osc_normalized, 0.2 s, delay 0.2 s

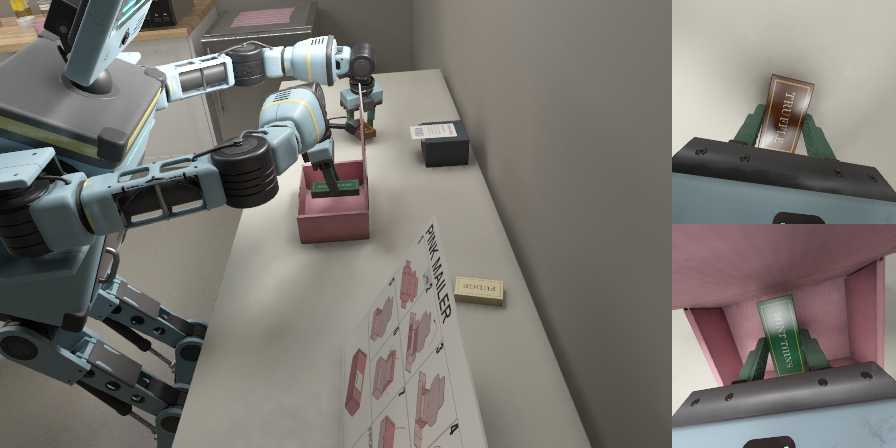R 536 97 914, 20 -2 -98, -5 -100 1, 44. L 628 475 875, -8 19 -98, 93 37 0, 51. Base. Camera 542 -958 1537, -1 82 -57, 99 -5 -9

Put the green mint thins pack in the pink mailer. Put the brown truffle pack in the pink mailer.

[0.001, 0.007, -0.082, 0.000, 0.000, 0.000, 0.24, -0.068, -0.104, 0.176, 0.001, -0.004, -0.174, 0.10, 0.000, 0.000, 0.000]
